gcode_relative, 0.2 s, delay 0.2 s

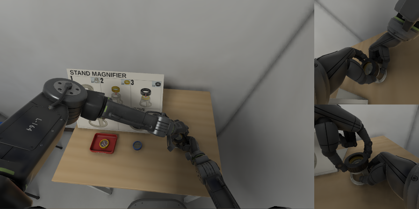R 409 -108 13, 39 66 -64, 86 -51 0, 11, tips 13 22 105, 13 55 105, 5 36 63, -8 34 55, -18 33 50. L 416 -95 60, 0 1 -100, -48 88 1, 49, tips 14 -10 105, 20 -72 105, 4 -72 105, -8 -35 51, -18 -34 45. Base. Head 0 54. Camera 125 0 710, 59 0 -81, 0 -100 0

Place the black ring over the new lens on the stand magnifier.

T1 G91 G1 X0.0 Y0.0 Z0.0 A0.0 B0.0 C0.0 S10.2
T2 G91 G1 X1.4 Y0.0 Z1.2 A-0.2 B0.1 C-7.0 S35.7
T2 M100 (thumb) -0.2 12.2 3.0
T2 M100 (index) 1.0 -6.3 0.2
T2 M100 (middle) 0.6 -5.6 0.8
T2 M100 (ring) 0.0 0.0 -1.2
T2 M100 (little) 0.1 -0.2 -1.4
